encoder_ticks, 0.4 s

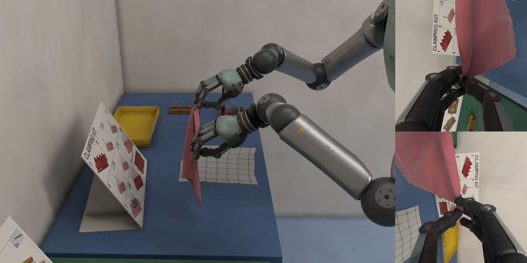R joints 32 30 -31 115 -39 -65 74, 670 -122 1180, 84 16 -51, 51 9 86, 0, tips 0 -7 143, 23 -2 144, 0 9 148, -23 3 144. L joints 33 31 -40 112 -33 -67 86, 664 106 1133, 81 -12 -57, -59 -11 -80, 0, tips 0 7 145, 23 0 145, 0 -9 149, -23 5 143. Torso joints 905. Base. Camera 589 1168 1699, 6 -90 -43, -100 -6 -2
2408,2395,1698,3362,1601,1312,2894,0,0,-7,143,23,-2,144,0,9,148,-23,3,144,2426,2400,1596,3325,1674,1283,3027,0,0,7,145,23,0,145,0,-9,149,-23,5,143,905,0,0,2048

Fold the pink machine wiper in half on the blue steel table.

2488,2414,1496,3306,1863,1217,2857,0,0,1,140,23,-3,144,0,-2,144,-23,3,144,2528,2426,1459,3298,1785,1219,2961,0,0,-6,139,23,3,143,0,5,143,-23,5,144,905,0,0,2048
